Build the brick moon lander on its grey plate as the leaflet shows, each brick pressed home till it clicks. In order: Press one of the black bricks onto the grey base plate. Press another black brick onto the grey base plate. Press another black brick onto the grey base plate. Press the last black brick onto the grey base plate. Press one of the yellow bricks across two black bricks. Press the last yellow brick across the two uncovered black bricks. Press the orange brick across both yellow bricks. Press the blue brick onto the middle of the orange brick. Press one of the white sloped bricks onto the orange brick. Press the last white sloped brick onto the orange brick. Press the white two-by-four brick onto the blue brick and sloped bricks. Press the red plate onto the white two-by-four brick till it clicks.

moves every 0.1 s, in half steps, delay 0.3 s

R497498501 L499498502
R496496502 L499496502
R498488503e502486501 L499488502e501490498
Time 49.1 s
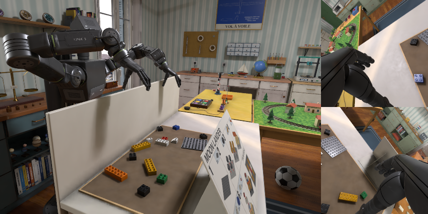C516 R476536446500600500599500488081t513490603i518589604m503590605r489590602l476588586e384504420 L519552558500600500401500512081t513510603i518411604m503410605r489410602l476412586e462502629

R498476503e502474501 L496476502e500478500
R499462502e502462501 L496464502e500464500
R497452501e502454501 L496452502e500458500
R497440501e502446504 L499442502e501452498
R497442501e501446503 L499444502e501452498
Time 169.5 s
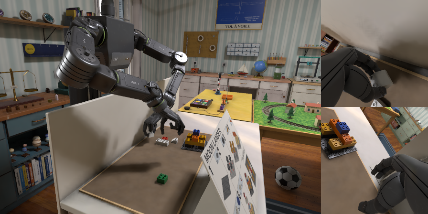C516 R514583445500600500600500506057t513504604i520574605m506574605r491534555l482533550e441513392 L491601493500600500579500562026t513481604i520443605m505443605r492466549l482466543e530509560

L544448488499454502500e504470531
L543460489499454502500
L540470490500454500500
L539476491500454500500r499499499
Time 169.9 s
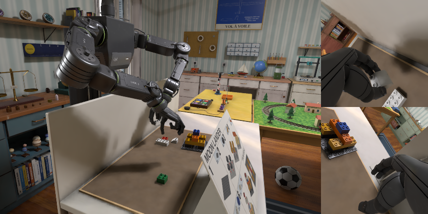C516 R514583445500600500600500506057t513504604i520574605m506574605r491534555l482533550e441513392 L499585490500600500562500578026t513481604i520443605m505443605r492465548l482465543e532499566

L537482490500454500500
L539486491500454500500
L539490491500454500500
L537494490498452499500
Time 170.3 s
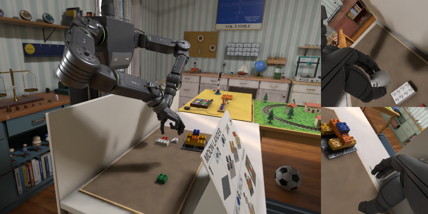C516 R514583445500600500600500506057t513504604i520574605m506574605r491534555l482533550e441513392 L507580488500600500537500593026t513481604i520443605m505443605r491465547l482465543e532498571

L537496490498452499500
L536496492498454499500
L536498492500454500500
L536498492500454500500
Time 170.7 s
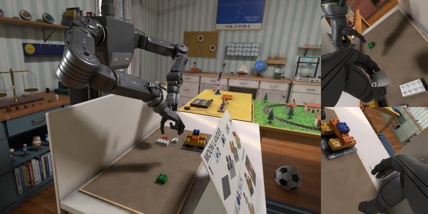C516 R514583445500600500600500506057t513504604i520574605m506574605r491534555l482533550e441513392 L514578486500600500509500600026t513481604i520443605m505443605r491464547l482465543e529505576

L536500492501454498500
L536500492499454497500
L536500492499454497500
L534498491498454499500e494522484
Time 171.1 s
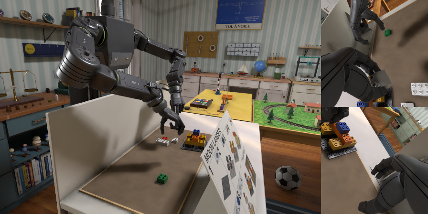C516 R514583445500600500600500506057t513504604i520574605m506574605r491534555l482533550e441513392 L521578484499600500479500598026t513481604i520443605m505443605r491464547l482465543e527511578

L537498490500454500500
L537498490500454500500
L536502492500454500500
L536504492499454497500
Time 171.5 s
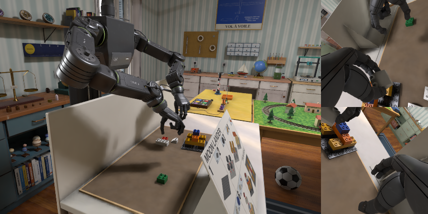C516 R514583445500600500600500506057t513504604i520574605m506574605r491534555l482533550e441513392 L529578482500600500449500586026t513481604i520443605m505443605r491464547l482465543e526516576

L534508491499454497500e499514468
L534512491501454498500e500510462
L537518490500454500500e497514460
L537528490500456500500e491522459
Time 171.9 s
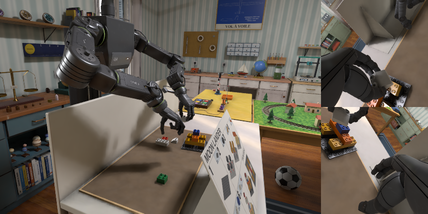C516 R514583445500600500600500506057t513504604i520574605m506574605r491534555l482533550e441513392 L536579480500600500426500567026t513481604i520443605m505443605r491464547l482465543e525520571

L536546492498456499500e485532457
L532560494499458497500e481536455
L524560496499468497500
L514552497501480498500
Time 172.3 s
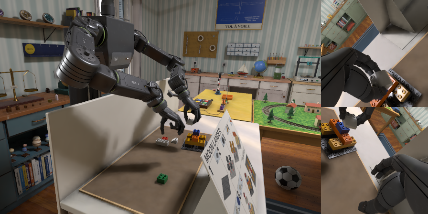C516 R514583445500600500600500506057t513504604i520574605m506574605r491534555l482533550e441513392 L542583479499600500412499547026t513481604i520443605m505443605r491464547l482465543e524523563

L506532499
L502514501
hold
hold
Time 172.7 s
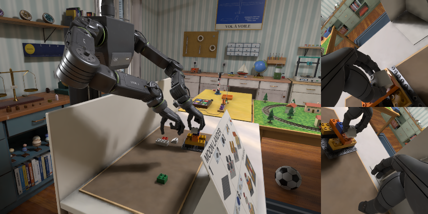C516 R514583445500600500600500506057t513504604i520574605m506574605r491534555l482533550e441513392 L546594478500600500404500530026t513481604i520443605m505443605r491464547l482465543e520528558

L503500507
L507502512500498500500
L507506512
L503510507
